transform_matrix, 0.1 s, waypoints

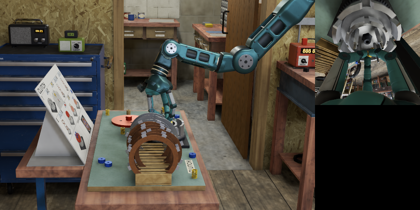R 567 89 103, -25 14 -96, -92 -34 19, 6, tips 0 -9 151, 11 6 152, -11 6 152. Base. Camera 582 1654 597, 1 -96 -27, -100 -2 2
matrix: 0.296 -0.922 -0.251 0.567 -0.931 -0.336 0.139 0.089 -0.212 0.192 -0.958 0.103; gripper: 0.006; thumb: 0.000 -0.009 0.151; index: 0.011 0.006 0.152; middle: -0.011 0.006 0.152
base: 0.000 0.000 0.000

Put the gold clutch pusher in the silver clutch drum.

matrix: 0.327 -0.916 -0.232 0.567 -0.925 -0.360 0.118 0.090 -0.192 0.176 -0.966 0.128; gripper: 0.000; thumb: 0.000 -0.006 0.149; index: 0.003 0.002 0.147; middle: -0.003 0.002 0.147
